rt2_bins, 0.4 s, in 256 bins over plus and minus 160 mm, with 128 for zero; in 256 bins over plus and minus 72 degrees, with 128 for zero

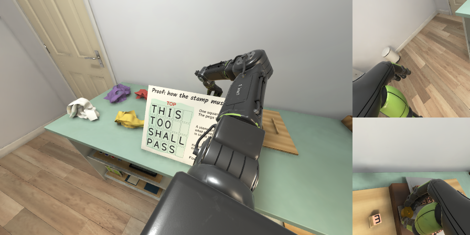R 195 -802 55, 0 0 -100, -59 -81 0, 17, tips 15 29 124, 24 61 126, 6 61 125, -10 41 57, -22 42 51. L 525 267 245, 0 0 -100, -100 0 0, 96, tips 15 12 123, 21 -106 124, 4 -106 125, -13 -107 122, -28 -104 102. Base. Head -60 40. Camera 63 -76 486, 38 -66 -65, -87 -50 0

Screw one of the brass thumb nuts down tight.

0 128 128 131 128 128 153 172 127 115 130 129 140 129 128 137 129 128 127 129 128 127 129 128 128 128 128 128 128 0 128 128 128 128 128 128 128 128 128 128 128 128 128 128 128 128 128 128 128 128
